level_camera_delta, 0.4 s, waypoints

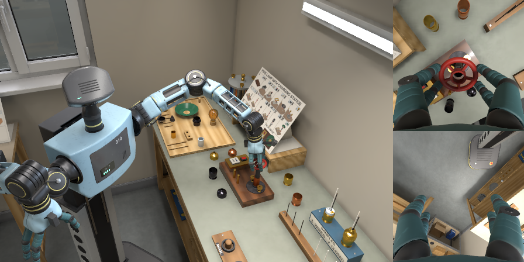R -379 751 533, 0 100 0, 50 0 86, 112, tips 19 -66 131, 19 66 131, -19 66 131, -19 -66 131. L 276 986 1097, 20 98 -3, -28 3 -96, 61, tips 19 39 131, 19 -39 131, -19 -39 131, -19 39 131. Base. Camera 1175, 0 59 80, 100 0 0

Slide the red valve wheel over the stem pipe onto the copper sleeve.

R500500500 L502504499499500499485t500489499i502519497m502519498r502481498 B500500500
